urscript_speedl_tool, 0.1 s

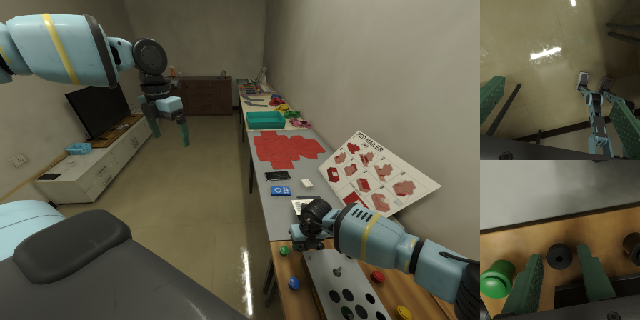R 231 625 296, 0 100 0, 99 0 10, 36. L -211 234 433, 0 100 0, 89 0 -45, 110. Base. Camera 647, 0 59 81, 100 0 0

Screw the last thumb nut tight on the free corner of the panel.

speedl(in_tool([-0.006, -0.003, 0.015, 0.00, 0.00, 0.00]), a=5) # right
rq_move(171) # right
speedl(in_tool([0.000, 0.000, 0.000, 0.00, 0.00, 0.00]), a=5) # left
rq_move(0) # left
set_base([0.000, 0.000, 0.00])
